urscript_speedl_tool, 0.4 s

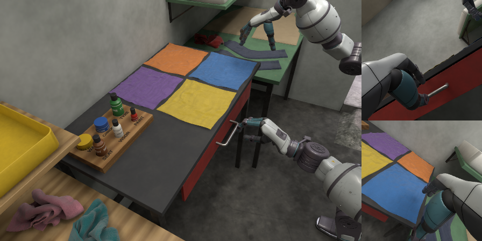R 307 590 1107, 0 100 0, -86 0 50, 119, tips 21 -14 152, 30 130 154, 6 130 155. L 198 755 718, -75 49 43, 42 87 -25, 30, tips 22 -33 153, 30 -83 155, 6 -83 154. Base. Camera 1560, -5 68 73, 100 7 0

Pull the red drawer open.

speedl(in_tool([0.000, 0.000, 0.000, 0.00, 0.00, 0.00]), a=5) # right
rq_move(0) # right
set_thumb([0.000, 0.000, 0.000]) # right
set_index([0.000, 0.000, 0.000]) # right
set_middle([0.000, 0.000, 0.000]) # right
speedl(in_tool([0.003, 0.010, 0.005, 0.05, 0.00, 0.01]), a=5) # left
rq_move(192) # left
set_thumb([0.000, 0.000, 0.000]) # left
set_index([0.000, 0.000, 0.000]) # left
set_middle([0.000, 0.000, 0.000]) # left
set_base([0.000, 0.000, 0.000])
